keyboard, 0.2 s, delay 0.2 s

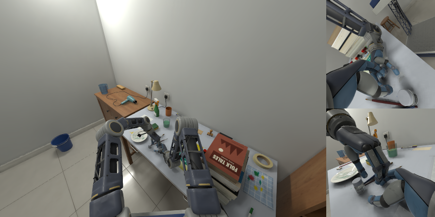R -54 777 567, -83 45 32, 36 0 93, 38, tips 12 14 105, 20 65 105, 5 65 105, -8 34 55. L -61 739 575, -1 100 0, -87 -1 49, 34, tips 12 -16 105, 20 -63 105, 6 -62 105, -8 -34 56. Camera 794, 0 56 83, 100 0 0

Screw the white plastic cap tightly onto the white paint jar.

R> d2 r11 s23 x1 L> a3 r33 s2
